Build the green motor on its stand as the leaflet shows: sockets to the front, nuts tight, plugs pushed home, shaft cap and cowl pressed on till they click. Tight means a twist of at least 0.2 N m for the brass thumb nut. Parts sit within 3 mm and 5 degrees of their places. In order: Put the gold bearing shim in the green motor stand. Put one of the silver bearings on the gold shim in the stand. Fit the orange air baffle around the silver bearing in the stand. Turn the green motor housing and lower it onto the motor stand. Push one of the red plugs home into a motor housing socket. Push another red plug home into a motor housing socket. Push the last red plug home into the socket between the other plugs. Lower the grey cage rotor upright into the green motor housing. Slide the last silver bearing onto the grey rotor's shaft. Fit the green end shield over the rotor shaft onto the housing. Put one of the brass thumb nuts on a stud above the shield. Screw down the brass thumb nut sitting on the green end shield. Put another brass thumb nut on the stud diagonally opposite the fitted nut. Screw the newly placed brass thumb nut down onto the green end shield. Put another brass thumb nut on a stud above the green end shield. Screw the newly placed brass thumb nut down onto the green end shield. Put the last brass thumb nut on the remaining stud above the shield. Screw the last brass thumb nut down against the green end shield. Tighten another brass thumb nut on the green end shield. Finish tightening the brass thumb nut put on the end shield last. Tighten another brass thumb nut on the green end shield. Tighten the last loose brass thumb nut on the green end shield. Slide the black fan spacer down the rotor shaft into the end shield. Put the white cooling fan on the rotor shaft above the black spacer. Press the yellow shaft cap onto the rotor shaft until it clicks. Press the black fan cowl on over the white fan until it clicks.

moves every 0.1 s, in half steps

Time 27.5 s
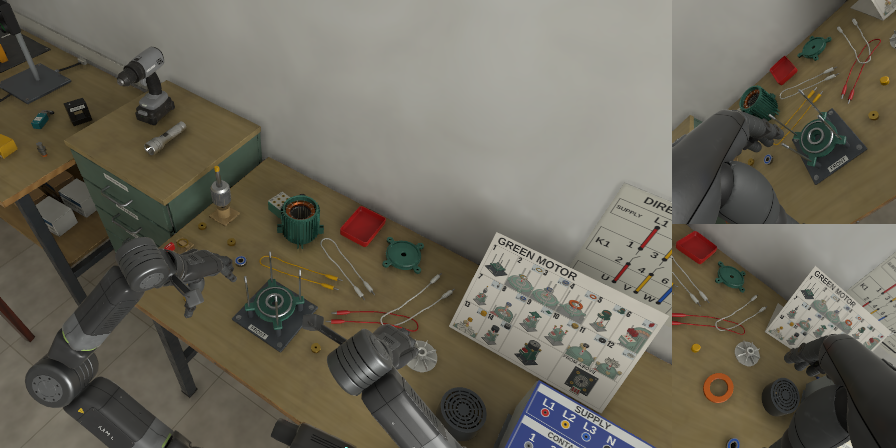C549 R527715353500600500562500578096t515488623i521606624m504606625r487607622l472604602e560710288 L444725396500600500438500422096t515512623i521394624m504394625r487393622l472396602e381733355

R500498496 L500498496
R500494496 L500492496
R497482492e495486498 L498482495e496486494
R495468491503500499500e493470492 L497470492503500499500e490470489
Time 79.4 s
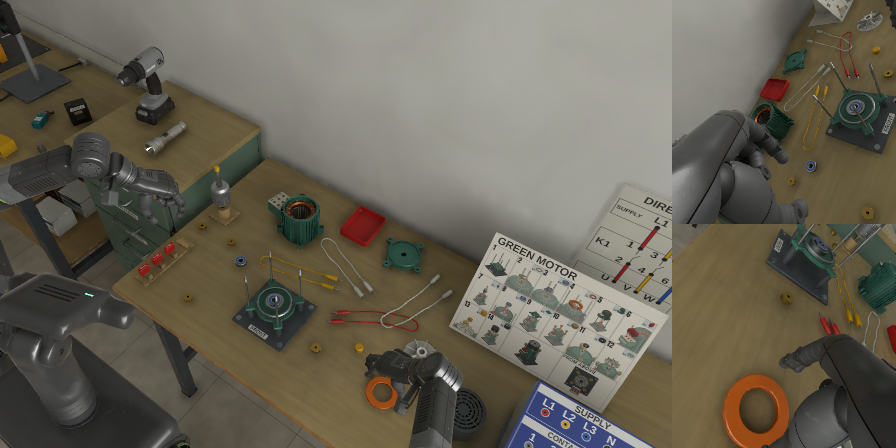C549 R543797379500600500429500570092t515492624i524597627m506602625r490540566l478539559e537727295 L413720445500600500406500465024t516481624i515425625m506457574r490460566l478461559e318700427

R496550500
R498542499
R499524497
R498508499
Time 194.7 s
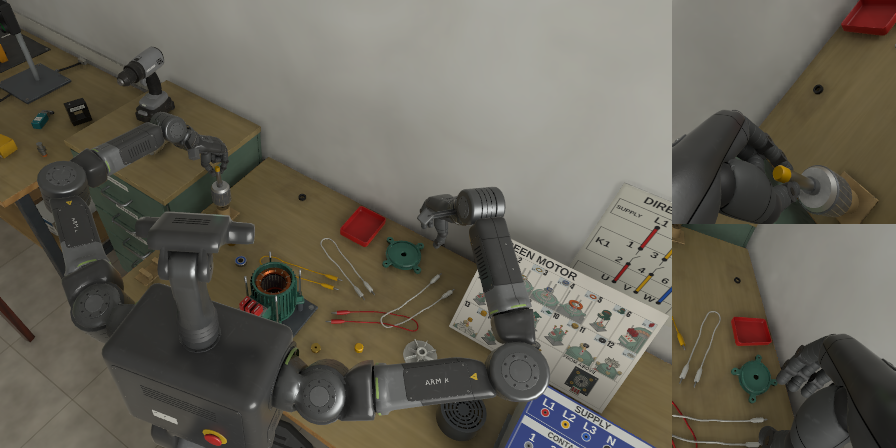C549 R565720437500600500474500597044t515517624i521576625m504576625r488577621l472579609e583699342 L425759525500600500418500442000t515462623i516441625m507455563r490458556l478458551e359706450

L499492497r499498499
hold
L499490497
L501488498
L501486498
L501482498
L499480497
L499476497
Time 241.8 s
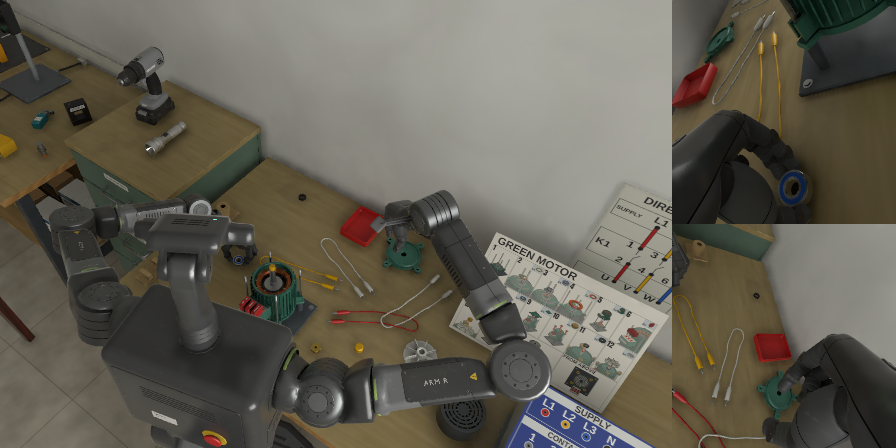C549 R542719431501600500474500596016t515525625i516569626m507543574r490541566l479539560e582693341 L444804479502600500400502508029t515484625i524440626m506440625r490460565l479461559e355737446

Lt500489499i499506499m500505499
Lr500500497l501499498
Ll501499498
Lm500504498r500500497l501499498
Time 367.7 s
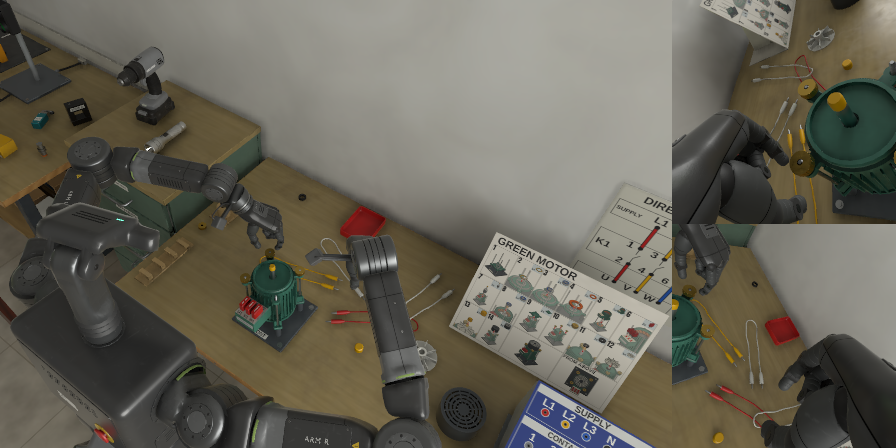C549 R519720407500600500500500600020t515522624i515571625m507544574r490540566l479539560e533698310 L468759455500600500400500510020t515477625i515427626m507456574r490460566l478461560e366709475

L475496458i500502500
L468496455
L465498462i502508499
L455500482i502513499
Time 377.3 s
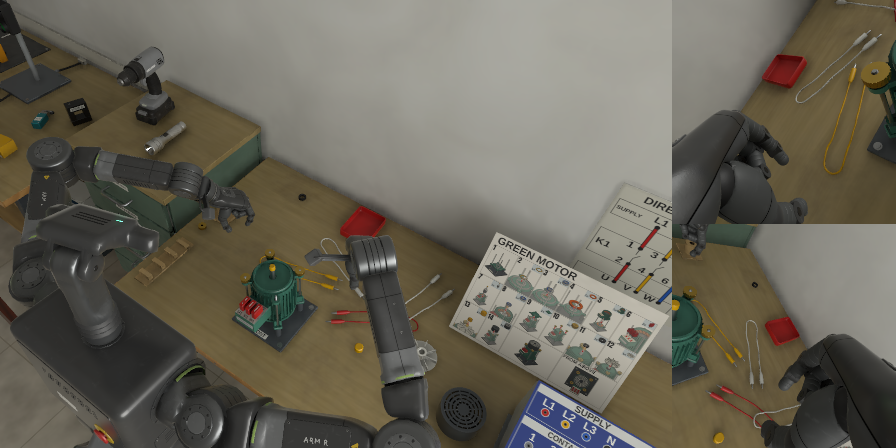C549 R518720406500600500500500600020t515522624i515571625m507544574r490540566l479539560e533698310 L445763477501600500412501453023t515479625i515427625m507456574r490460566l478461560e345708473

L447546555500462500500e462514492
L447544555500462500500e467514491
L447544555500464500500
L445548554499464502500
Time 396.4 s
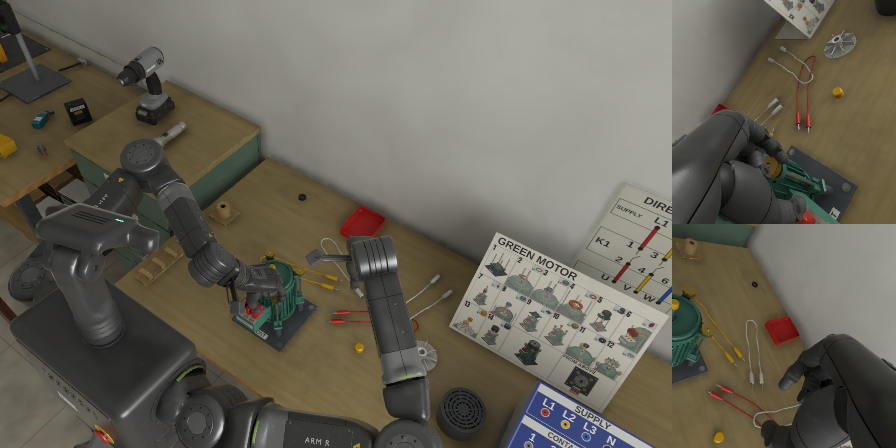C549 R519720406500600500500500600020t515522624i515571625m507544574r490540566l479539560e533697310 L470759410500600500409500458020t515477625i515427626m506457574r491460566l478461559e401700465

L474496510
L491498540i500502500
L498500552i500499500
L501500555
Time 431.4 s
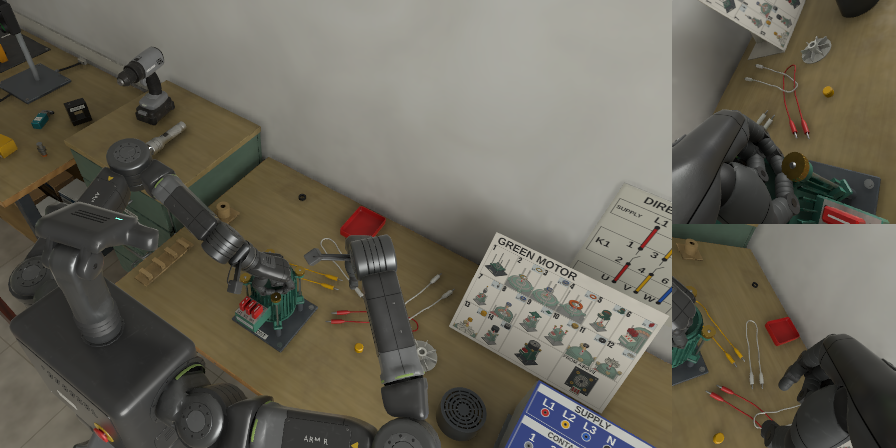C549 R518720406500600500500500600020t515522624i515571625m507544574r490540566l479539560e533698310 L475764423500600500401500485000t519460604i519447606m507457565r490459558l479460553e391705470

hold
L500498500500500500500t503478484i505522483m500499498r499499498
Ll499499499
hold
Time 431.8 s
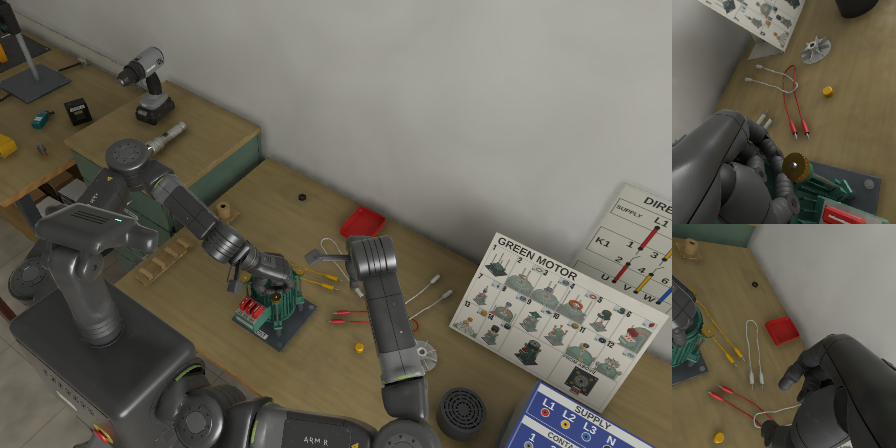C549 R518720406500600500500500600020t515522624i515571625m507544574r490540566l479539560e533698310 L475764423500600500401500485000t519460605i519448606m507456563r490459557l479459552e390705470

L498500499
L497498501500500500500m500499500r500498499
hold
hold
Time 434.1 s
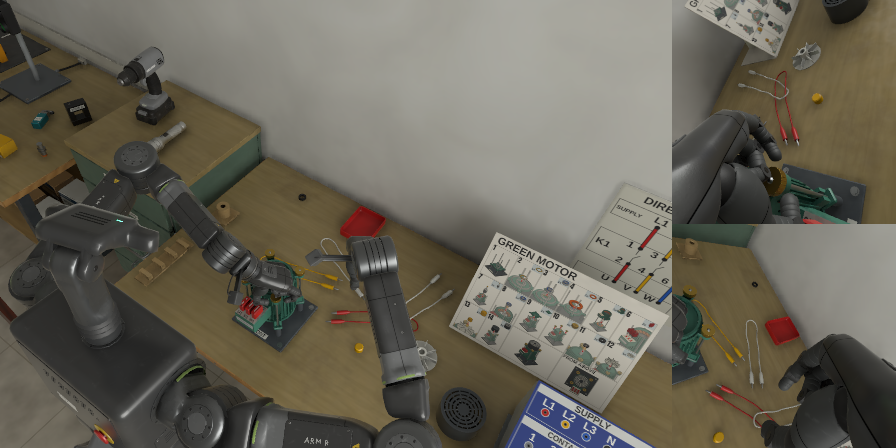C549 R519720406500600500500500600020t515522624i515571625m507544574r490540566l479539560e533698310 L476765416499600500401499487021t516478606i517429608m506456574r490460566l479461562e395705468

hold
Ll500500498
hold
hold
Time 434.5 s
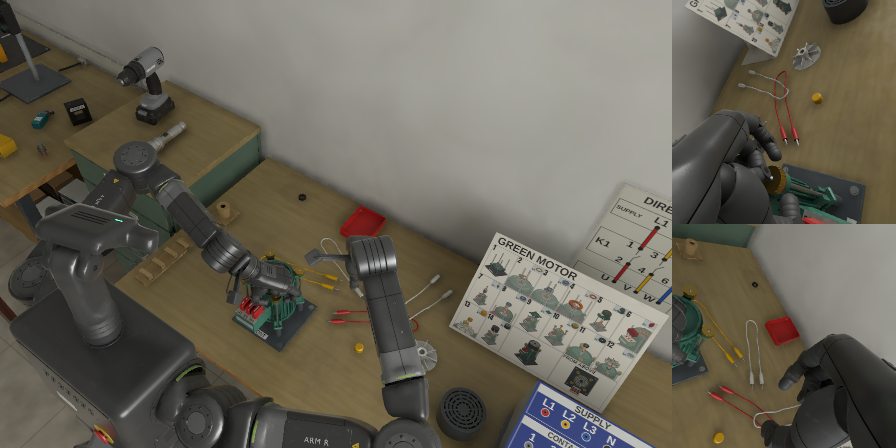C549 R518720406500600500500500600020t515522624i515571625m507544574r490540566l479539560e533698310 L476765416500600500401500487021t516478606i517429608m506456574r490460566l479461560e395705469

hold
L500498511
L499496522
hold
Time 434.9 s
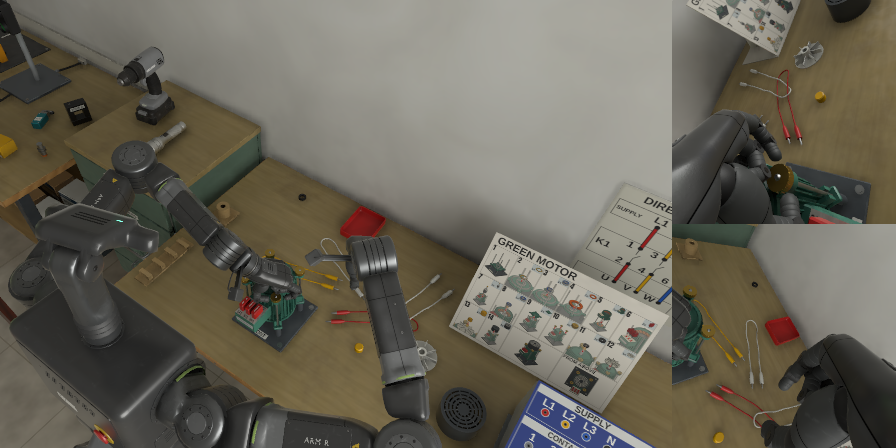C549 R519720406500600500500500600020t515522624i515571625m507544574r490540566l479539560e533698310 L476764419499600500401499486021t516478606i517429608m506456574r490460566l479461560e394706469

hold
L497498501
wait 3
Lt501495500i500505500
hold
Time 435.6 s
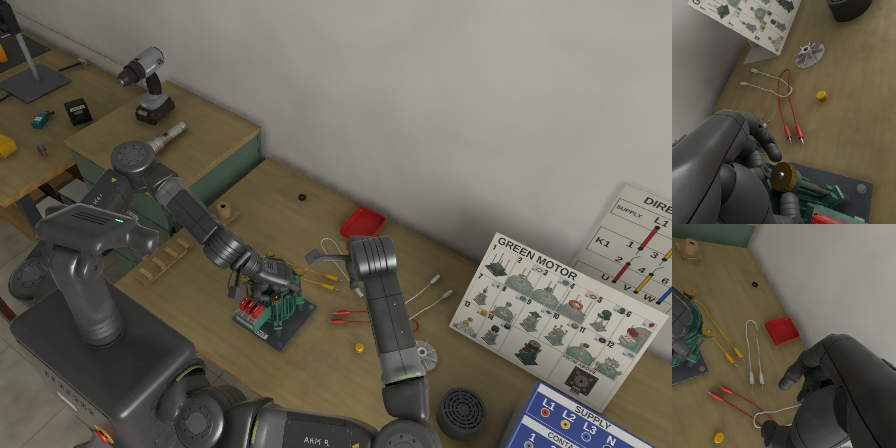C549 R519720406500600500500500600020t515522624i515571625m507544574r490540566l479539560e533698310 L476764419500600500401500487018t517476607i517431608m506456574r490460566l479461560e393706469

Li501505500
Lt500498500i500505500
Lt500503500i501505500
Li501505500
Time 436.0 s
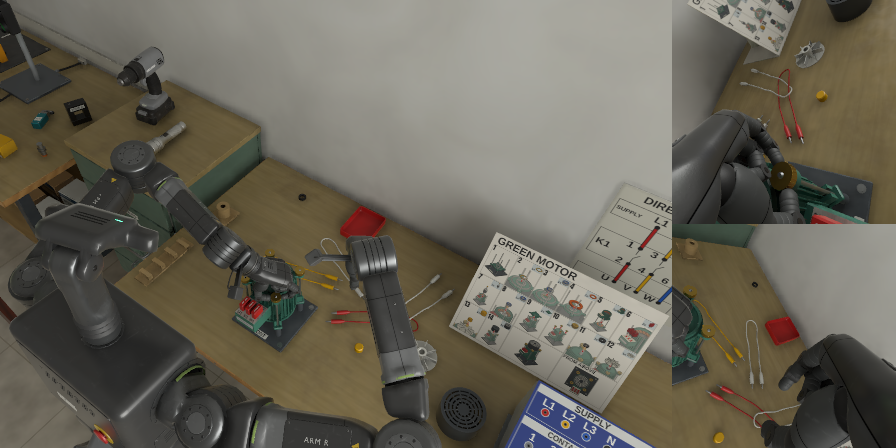C549 R518720406500600500500500600020t515522624i515571625m507544574r490540566l479539560e533698310 L476764419500600500401500487014t517475607i518437608m507456574r490460566l479461560e393706469

Li500503500
Lt501489497i502509496m500500498r500500499l500499499
Lt502478492i503517489m500500497r500500497l501500497
Lt503472487i505522484m500500497l501500497
Lt503475487m500500497r500500497l501499497
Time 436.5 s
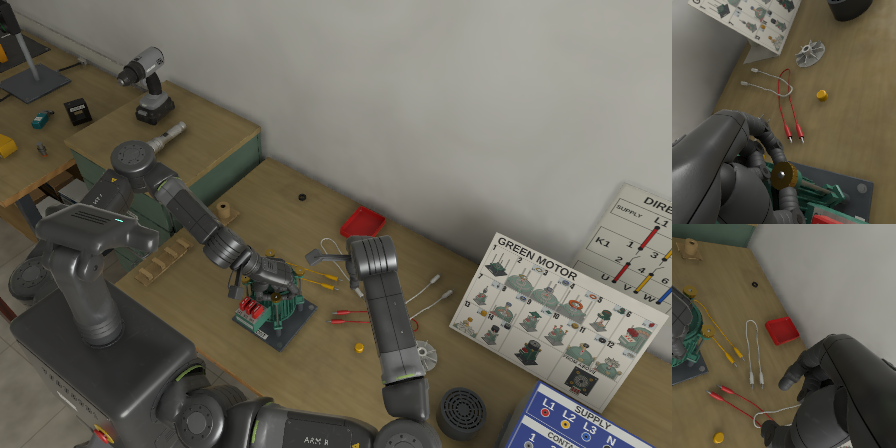C549 R518720406500600500500500600020t515522624i515571625m507544574r490540566l479539560e533698310 L476765419499600500401499486009t518472606i520439607m507456572r490460564l479461557e393706469

Lt503474486i503524483m500500497r500500497l501500497
Li505524484m500500497r500500497l500500498
Lm500500497r500500497l500500498
Lm500500497r500500497l500500498
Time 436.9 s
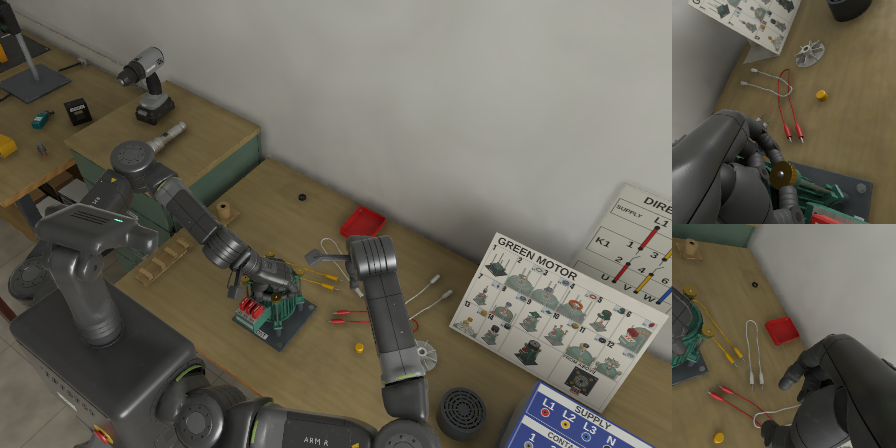C549 R518720406500600500500500600020t515522624i515571625m507544574r490540566l479539560e533698310 L476764419499600500401500486008t518470607i518439607m507456568r490460560l479461554e393706469

hold
Lm500500497r500499498l500499498
L500498500500508500500
L500498500498518499500
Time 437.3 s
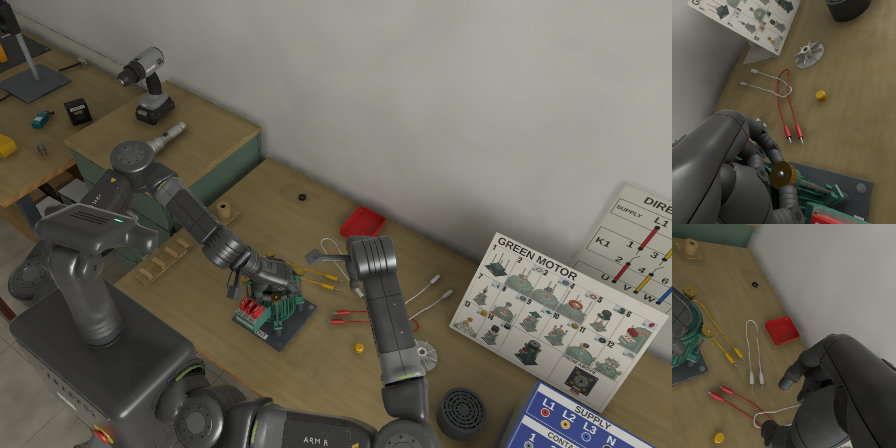C549 R518720406500600500500500600020t515522624i515571625m507544574r490540566l479539560e533698310 L476764419499600500401499488008t518470607i518439607m507456565r490460558l479460552e393706469

L500498500498526499500m500499498r499499499l500499499
L501498498500528500500
L501498498500530500500
L500498496498530499500r500498499e493498501
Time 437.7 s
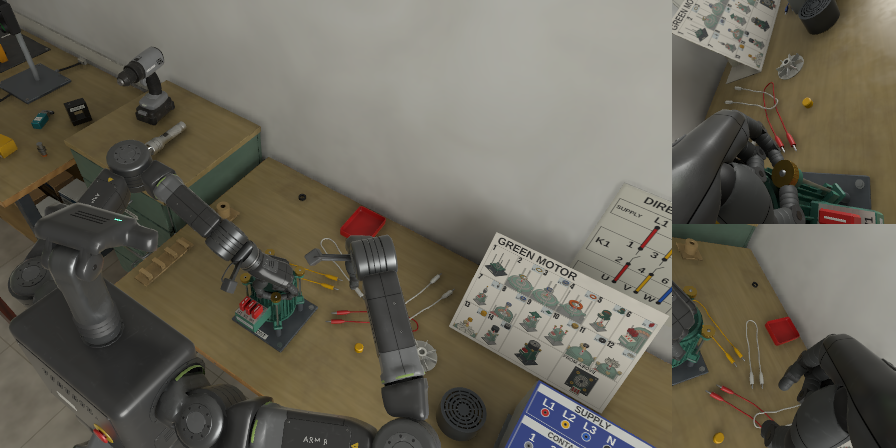C549 R518720407500600500500500600020t515522624i515571625m507544574r490540566l479539560e533698310 L476765420499600500400499507008t518470607i518439607m507455563r490459557l478459551e390707470

L499498493498532499500
L499498493501532498500
L499498493500524500500
L496498498500500500500
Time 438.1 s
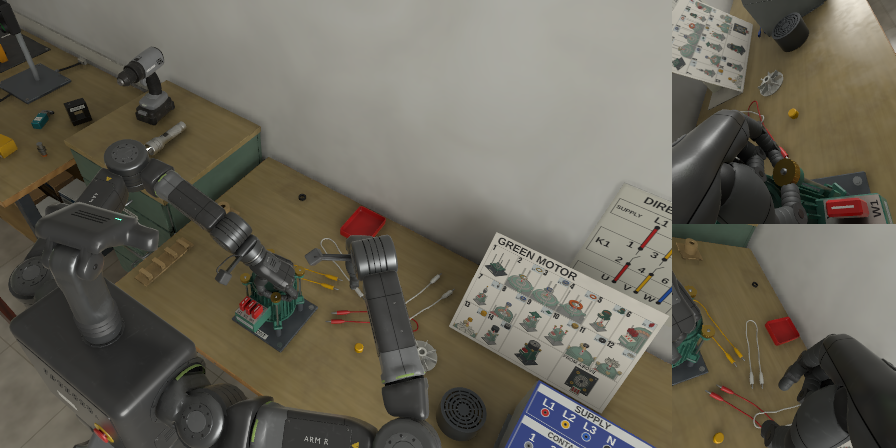C549 R518720407500600500500500600020t515522624i515571625m507544574r490540566l479539560e533698310 L476764420500600500404500526008t521470607i518439607m507455563r490457556l478459551e389707471

L497498497
hold
hold
Lt499476484
L498498499500500500500
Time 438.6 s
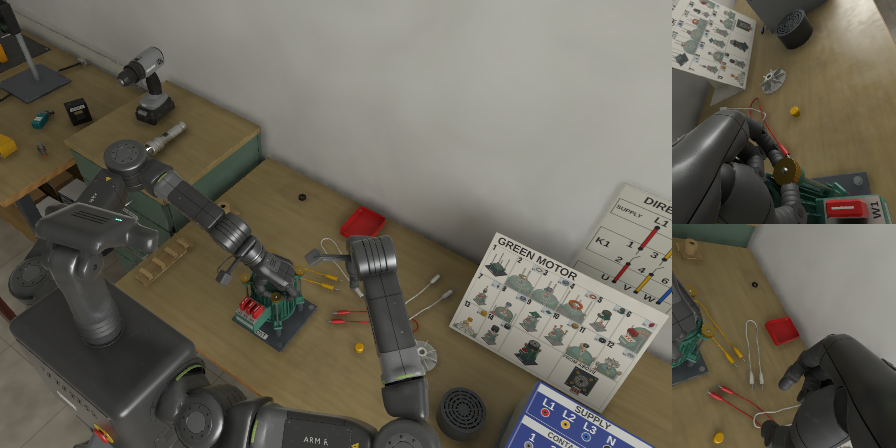C549 R518720406500600500500500600020t515522624i515571625m507544574r490540566l479539560e533698310 L476765420500600500403500523007t520469607i518439607m507455563r490457556l478459551e388707471

hold
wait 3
Lt499486493i503515492
Lt500499500i500502500
Lt500501500i500499500
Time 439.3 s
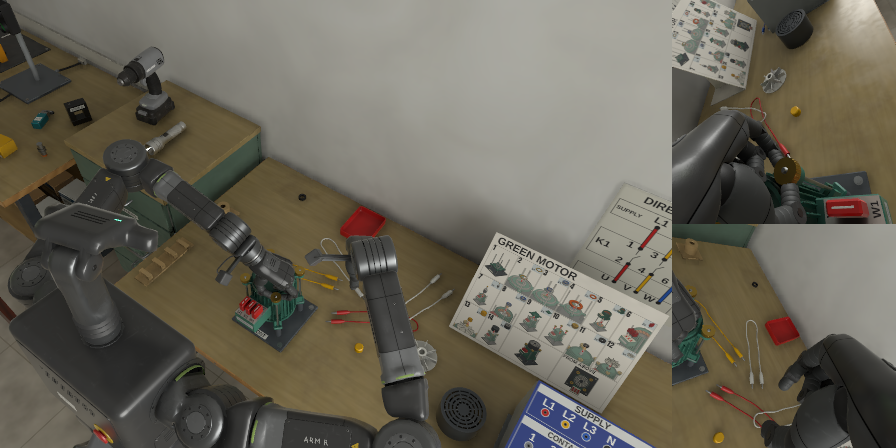C549 R518720406500600500500500600020t515522624i515571625m507544574r490540566l479539560e533698310 L476764420500600500403500522008t520469607i518438608m507455563r490457556l478459551e388707471

Lt500502499
Lt500502499i500499499
Lt500502499i500499499
Lt498507500i499492500m500501504r500501502l500501502
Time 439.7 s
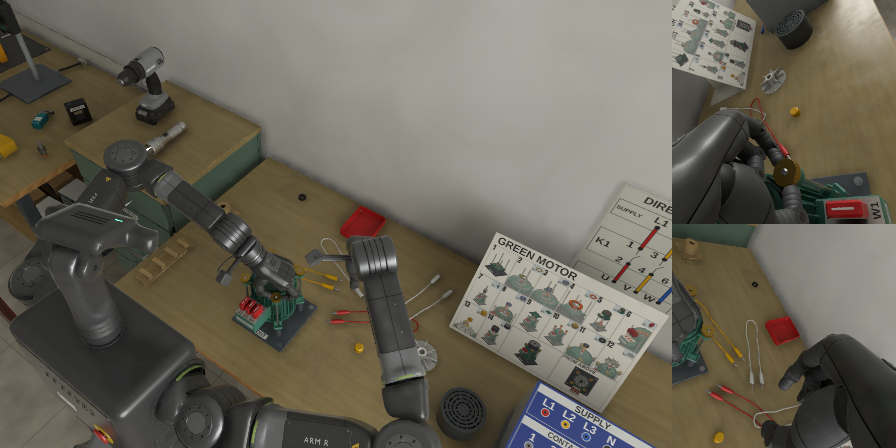C549 R519720406500600500500500600020t515522624i515571625m507544574r490540566l479539560e533698310 L476764420500600500403500523012t521473607i518436608m507455563r490457556l478459551e388707471

Lt496509500i499492500m500502507r500501504l501502505
Lt496506499m500501508r500503505l500501504
Lt498500500i500498500m500500506r500501506
Lt500498500m500500505r500500504l500500502
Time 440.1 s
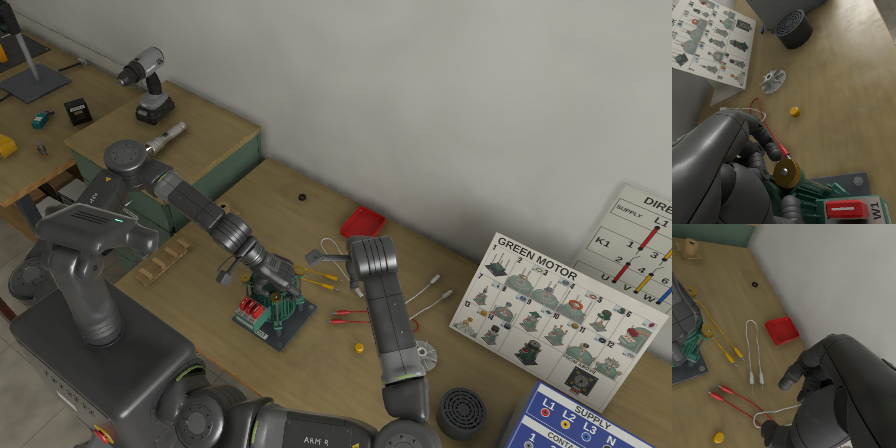C549 R519720406500600500500500600020t515522624i515571625m507544574r490540566l479539560e533698310 L476765420500600500403500523022t517480606i517428608m507457571r490460562l478460555e388707471

Lt500498500r500499503
Lt500498500r500500502
Lt500499500l500500502
Lr500501501
L496498498500484500500r500501501
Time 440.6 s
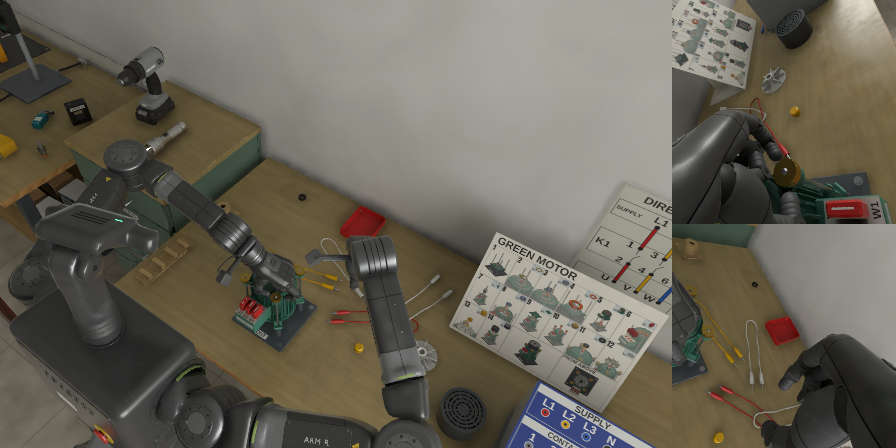C549 R519720406500600500500500600020t515522624i515571625m507544574r490540566l479539560e533698310 L476764420500600500403500522020t517477607i517428608m507457574r490459565l478460558e388707471

L496498498500452500500l501500501
L497498497500424500500
L497498497501412498500
L498496495501428498500l500501501
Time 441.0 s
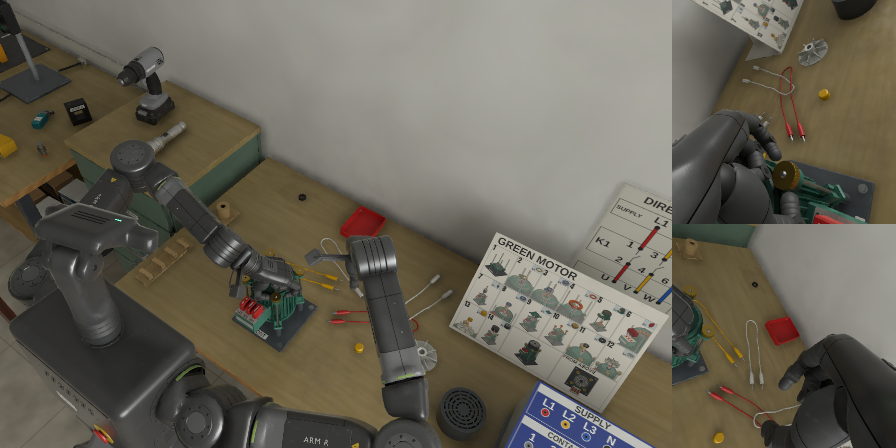C549 R518720406500600500500500600020t515522624i515571625m507544574r490540566l479539560e533698310 L476765420500600500403499477020t517477607i517428608m507457574r490460566l479460559e394705469

L494496493501460498500
L492496494
hold
hold
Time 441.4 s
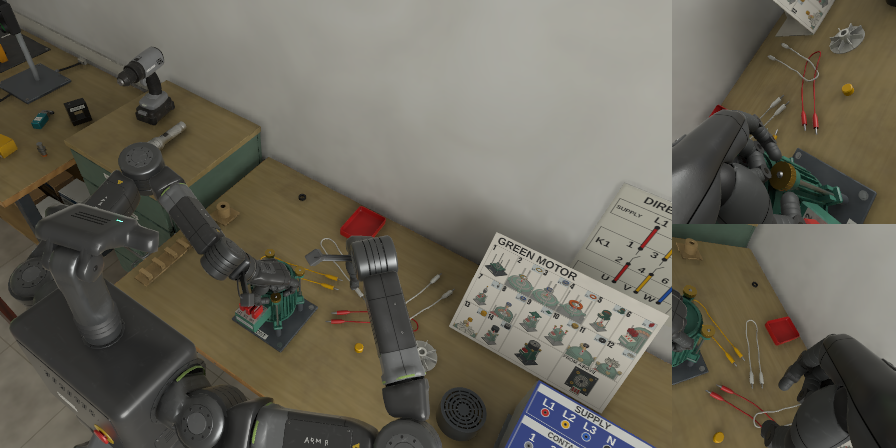C549 R518720406500600500500500600020t515522624i515571625m507544574r490540566l479539560e533697310 L475764419500600500408500460020t517477607i517428608m507457574r490460566l479461560e398705467

hold
hold
Lt500495500i500505500
hold
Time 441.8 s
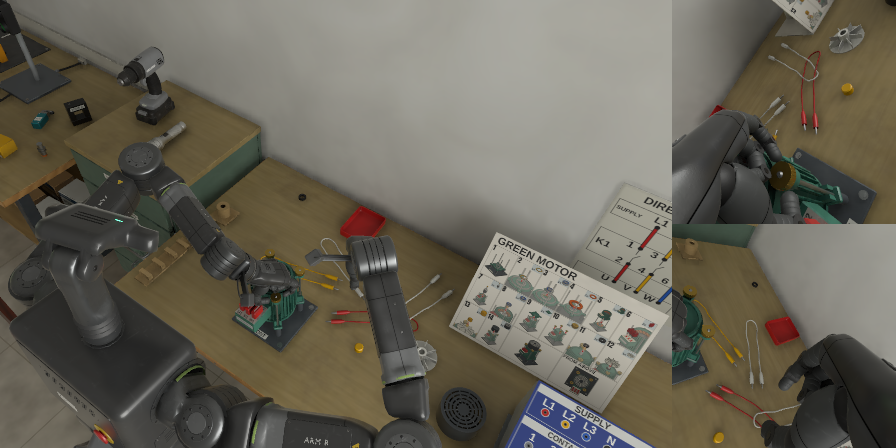C549 R519720406500600500500500600020t515522624i515571625m507544574r490540566l479539560e533698310 L475764419500600500408500460016t517475607i517431608m507457574r490460566l479461560e398705467

Li500505500
Li501505500
Li501505500
Lt500503500i501505500
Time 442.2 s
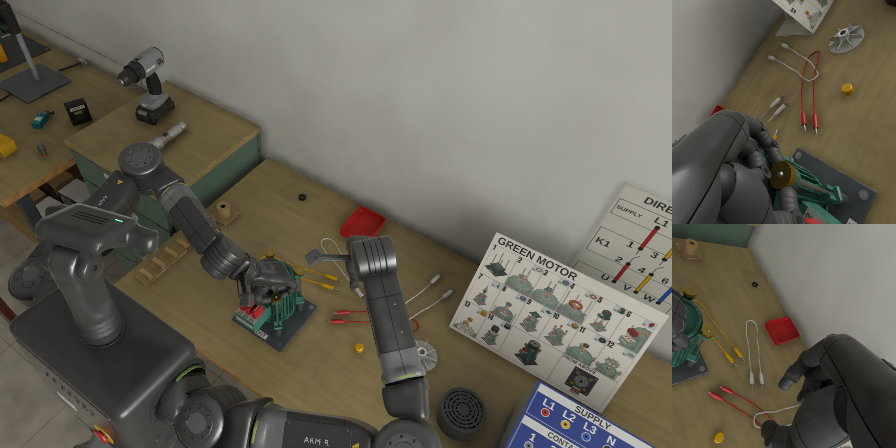C549 R519720406500600500500500600020t515522624i515571625m507544574r490540566l479539560e533698310 L475764419500600500408500460012t517473607i518436608m507457574r490460566l479461560e398705467

Lt501494497i501508496m500500499r500499499l500499499
Lt502483492i503516490m500500497r500500497l501500498
Lt503474487i505523484l501499497
Li505522485m500500497r500500497
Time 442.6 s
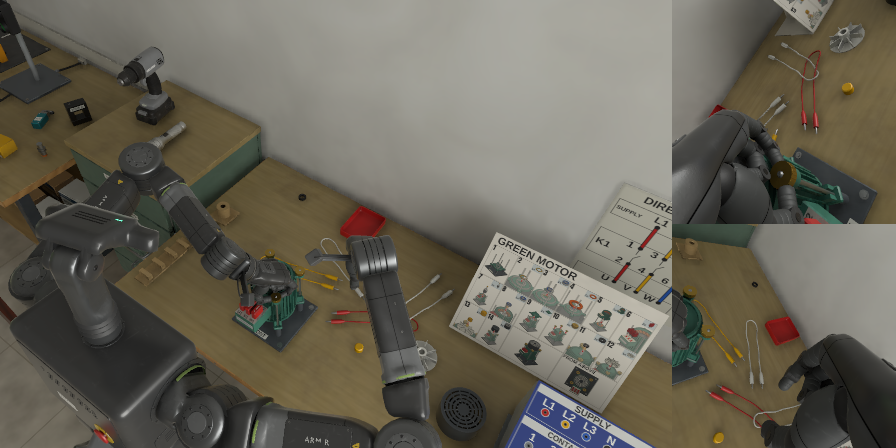C549 R518720406500600500500500600020t515522624i515571625m507544574r490540566l479539560e533698310 L475765419500600500408500460008t517470605i518438607m507457571r490460563l479461557e398705467

Lt503475487i505524485m500500497r500500497l501500497
Lm500500497r500500497l500500498
Lm500500497r500500497l500500498
Lm500500497r500500497l500500498
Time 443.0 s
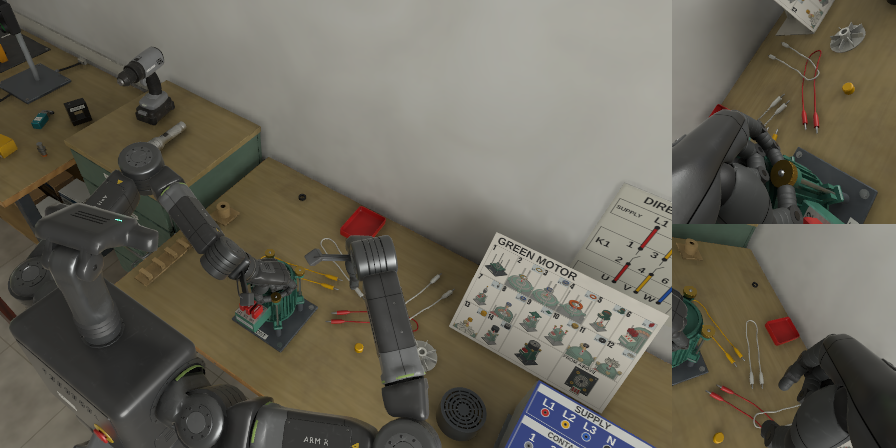C549 R518720406500600500500500600020t515522624i515571625m507544574r490540566l479539560e533698310 L475764419500600500408500460007t517469606i518438607m507457567r490460560l479460554e398705467

hold
Lt504476486m500500497r500499498l500499498
hold
L500498496500506500500
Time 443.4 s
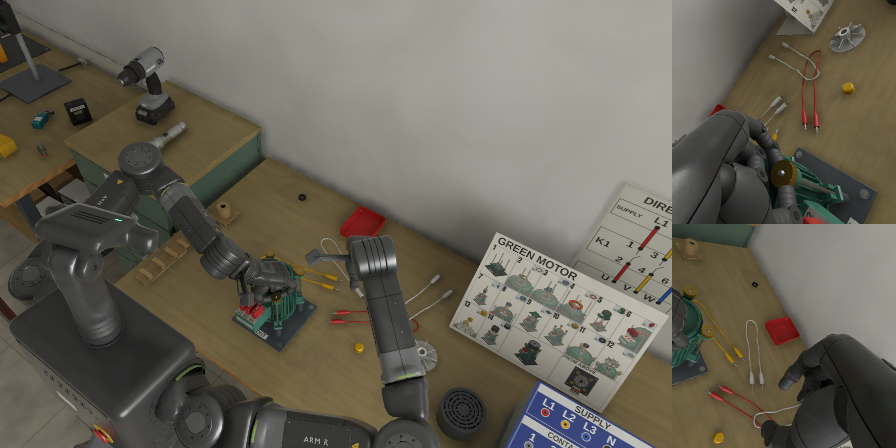C549 R518720406500600500500500600020t515522624i515571625m507544574r490540566l479539560e533698310 L475764419500600500408500460007t517469606i518438607m507457564r491459558l479460552e398705467

L500498496500520500500m500499499r499499499l500499499
L500498496500530500500e481498509
L500498496500534500500
L500496496501532498500m500499499r500499499l500499499
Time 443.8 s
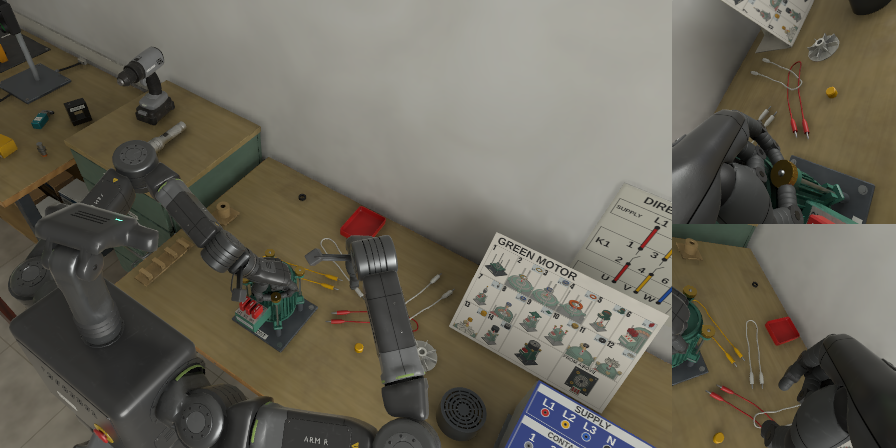C549 R518720406500600500500500600020t515522624i515571625m507544574r490540566l479539560e533698310 L475764419500600500402500479008t517469606i518438607m507456563r490459557l478459552e395705469

L500498496501532498500
L500498496500534500500
L500498496500534500500
L500498496500534500500
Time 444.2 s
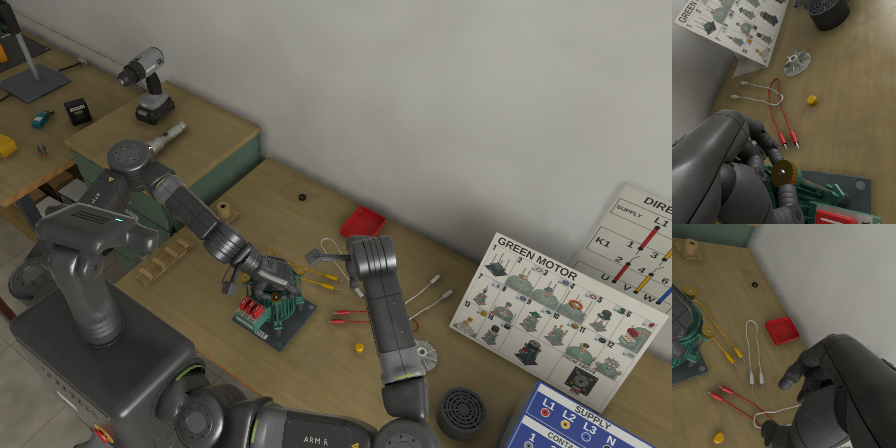C549 R518720406500600500500500600020t515522624i515571625m507544574r490540566l479539560e533698310 L476764419500600500400500501008t518469606i518438607m507455563r490458556l478458551e391706470

L498498495500534500500e490496502
L498498495500530500500
L498498495500522500500
L498498495498516499500
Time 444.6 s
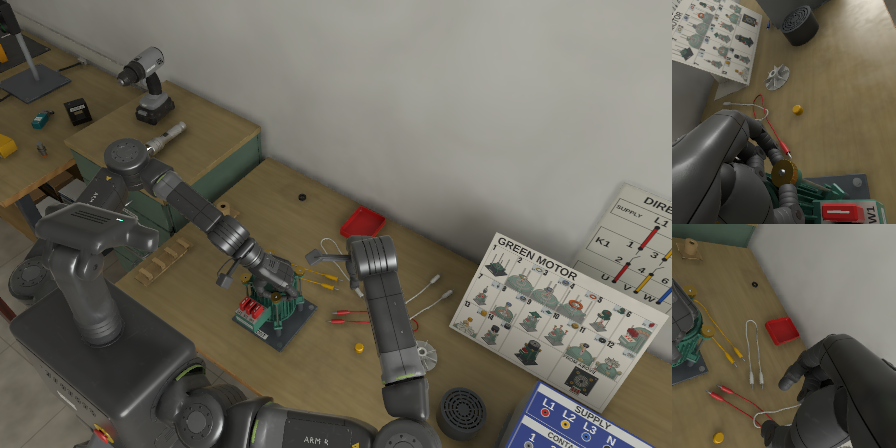C549 R519720406500600500500500600020t515522624i515571625m507544574r490540566l479539560e533698310 L476764419500600500402500519008t518469606i518438607m507455563r490458556l478458551e389706471

L498498495501514498500
L498498495501512498500
L498498495500512500500
L496498494500510500500
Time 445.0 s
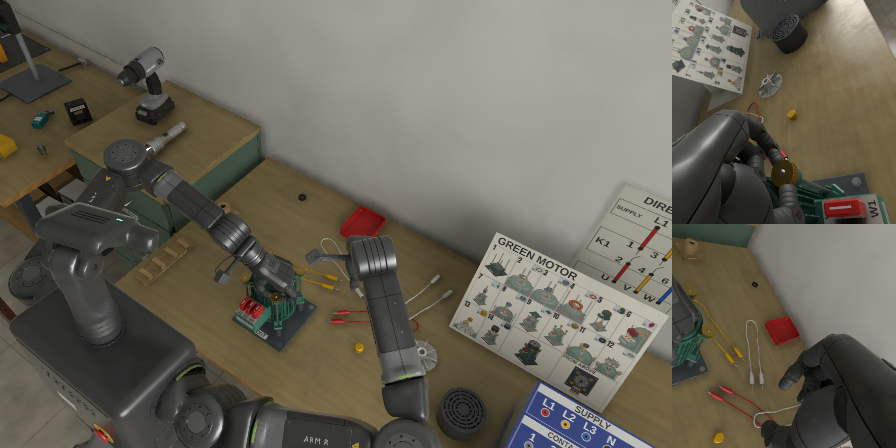C549 R518720406500600500500500600020t515522624i515571625m507544574r490540566l479539560e533698310 L476764419500600500404500527008t518469606i518438607m507455563r490458556l478458551e388706471

L496498494500506500500
hold
hold
hold
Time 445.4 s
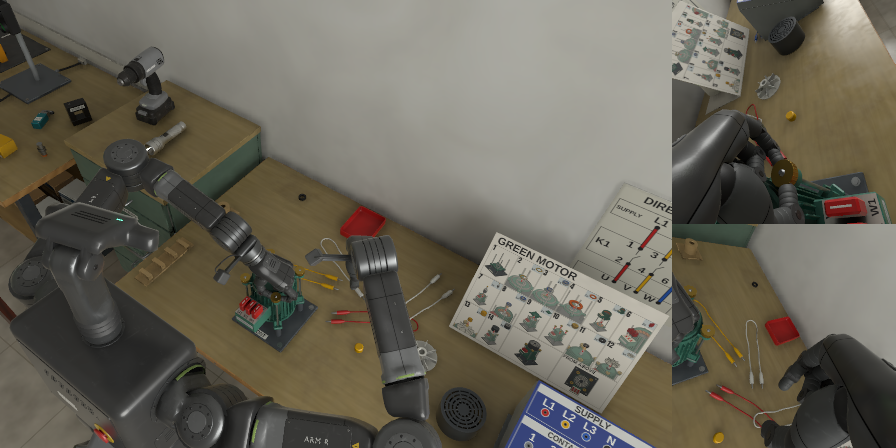C549 R519720406500600500500500600020t515522624i515571625m507544574r490540566l479539560e533698310 L476764419500600500404500528008t518469606i518438607m507455563r490458556l478458551e388706471

hold
hold
L496498494500510500500
L496498494500518500500
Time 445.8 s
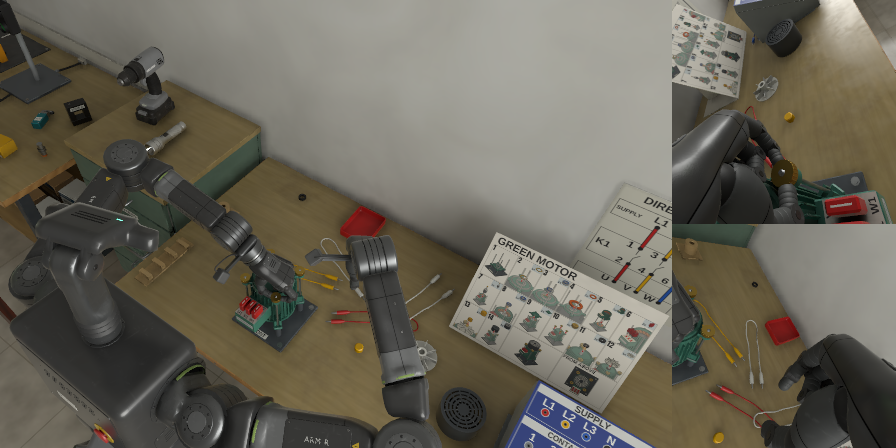C549 R519720406500600500500500600020t515522624i515571625m507544574r490540566l479539560e533698310 L476764419500600500405500532008t518469606i518437607m507455563r490458556l478458551e388707471

L496498494500520500500
L496498494500518500500
L496498494500514500500
hold
